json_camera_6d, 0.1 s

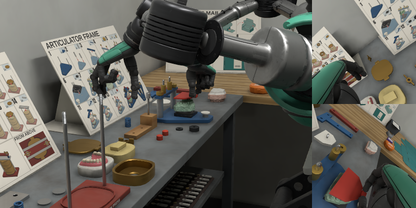R 124 -20 1581, 1 96 28, 40 -26 88, 3, tips 18 33 107, 18 58 108, 7 45 63, -10 42 56, -22 41 51. L -94 -30 1251, 1 96 27, 92 10 -38, 73, tips 15 -3 125, 24 -91 126, 6 -91 125, -10 -40 66, -22 -39 60. Base. Camera 479, -1 -96 -27
{"right": {"position": [0.124, -0.020, 1.581], "rotation": [-0.917, -0.102, 0.387, 0.400, -0.259, 0.879], "gripper": 0.003, "thumb": [0.018, 0.033, 0.107], "index": [0.018, 0.058, 0.108], "middle": [0.007, 0.045, 0.063], "ring": [-0.010, 0.042, 0.056], "little": [-0.022, 0.041, 0.051]}, "left": {"position": [-0.094, -0.030, 1.251], "rotation": [0.391, -0.253, 0.885, 0.920, 0.097, -0.379], "gripper": 0.073, "thumb": [0.015, -0.003, 0.125], "index": [0.024, -0.091, 0.126], "middle": [0.006, -0.091, 0.125], "ring": [-0.010, -0.040, 0.066], "little": [-0.022, -0.039, 0.060]}, "base": [0.000, 0.000, 0.000]}

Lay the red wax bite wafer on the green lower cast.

{"right": {"position": [0.126, -0.017, 1.582], "rotation": [-0.936, -0.115, 0.333, 0.351, -0.222, 0.910], "gripper": 0.000, "thumb": [0.020, 0.052, 0.096], "index": [0.023, 0.040, 0.095], "middle": [0.007, 0.045, 0.063], "ring": [-0.011, 0.042, 0.057], "little": [-0.021, 0.041, 0.051]}, "left": {"position": [-0.094, -0.030, 1.251], "rotation": [0.391, -0.253, 0.885, 0.920, 0.097, -0.379], "gripper": 0.073, "thumb": [0.015, -0.003, 0.125], "index": [0.024, -0.091, 0.126], "middle": [0.006, -0.091, 0.125], "ring": [-0.010, -0.040, 0.066], "little": [-0.021, -0.039, 0.060]}, "base": [0.000, 0.000, 0.000]}
